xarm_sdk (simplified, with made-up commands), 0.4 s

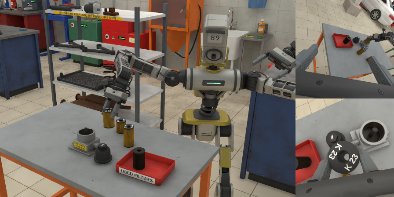R 412 -521 191, 44 -33 -84, -62 -79 -1, 52. L 407 172 428, 43 -81 -41, -75 -57 34, 110. Base. Camera 1784 -239 815, -93 -6 -36, -7 100 1
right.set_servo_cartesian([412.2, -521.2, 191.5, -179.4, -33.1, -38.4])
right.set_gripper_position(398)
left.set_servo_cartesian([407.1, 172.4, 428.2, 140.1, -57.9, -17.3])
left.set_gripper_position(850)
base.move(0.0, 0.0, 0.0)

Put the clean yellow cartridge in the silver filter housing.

right.set_servo_cartesian([405.0, -625.8, 189.1, -180.0, -33.9, -48.3])
right.set_gripper_position(323)
left.set_servo_cartesian([407.2, 172.3, 428.2, 140.1, -57.9, -17.3])
